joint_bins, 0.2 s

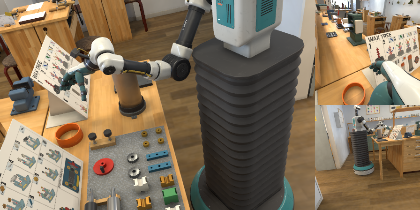R joints 31 -5 93 -33 -82 78, 608 -275 1051, 54 15 -83, 29 -96 2, 96, tips 15 -22 118, 21 115 118, 4 116 120, -13 116 116, -28 113 96. Torso joints 413. Base. Camera 746 743 1657, -34 -72 -60, -83 53 -16

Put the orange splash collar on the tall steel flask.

130 127 83 103 160 190 255 128 128 128 128 128 128 128 128 128 128 128 128 128 128 128 128 128 128 128
